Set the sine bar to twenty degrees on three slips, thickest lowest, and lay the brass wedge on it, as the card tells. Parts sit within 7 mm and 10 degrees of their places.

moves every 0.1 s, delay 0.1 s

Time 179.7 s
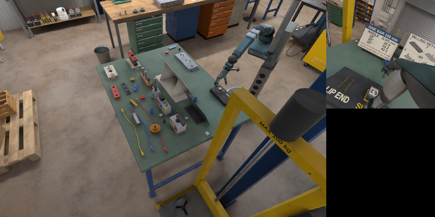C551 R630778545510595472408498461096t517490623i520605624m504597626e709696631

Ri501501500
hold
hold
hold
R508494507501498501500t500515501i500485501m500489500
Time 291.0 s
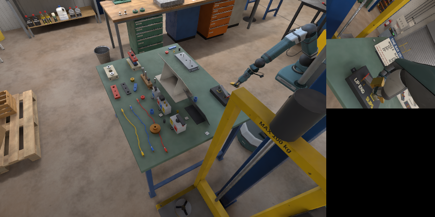C551 R660763525484596522418500442018t515530624i521563625m504564625e756658555

B445500499
B448500499
B450500499
B453500500
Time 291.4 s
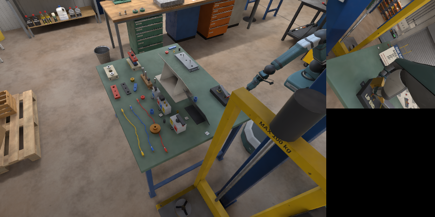C551 R671763505484596522418500442019t515530624i521563625m504564625e767658534

B457500500
B460500500
B463500500
B466500499
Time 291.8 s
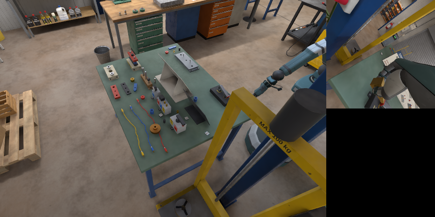C551 R679763490484596522418500442019t515530624i521563625m504564625e776658518

B470500499
B473500500
Rt502524491 B476500500
B480500500
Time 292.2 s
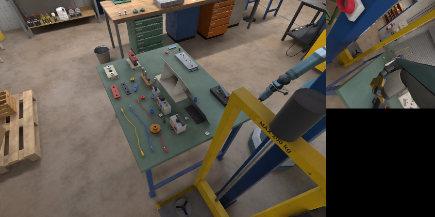C551 R685763479484596522418500443019t515530624i521563625m504564625e783658507

B484500500
B488500500
B491500500
B495500500
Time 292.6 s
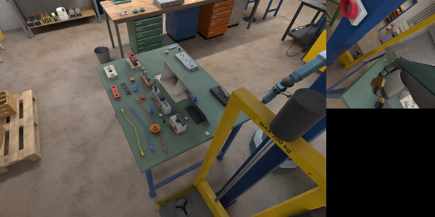C551 R689763473484596522418500443019t515530624i521563625m504564625e787658500

hold
hold
R492501510501501501500
R482502519502502501500
